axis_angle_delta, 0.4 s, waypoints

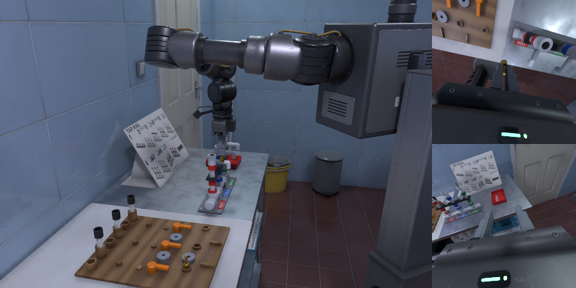R 605 -215 294, 66 67 -34, 71 -70 0, 48. L 380 361 268, 0 0 -100, 82 -57 0, 6. Camera -646 788 682, 88 -35 -33, -37 -93 -1

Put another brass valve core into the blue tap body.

right position: 0.0 0.0 0.0
left position: 14.6 -5.4 1.1; rotation: -0.17 -0.97 0.16 0.2; gripper: 0.0
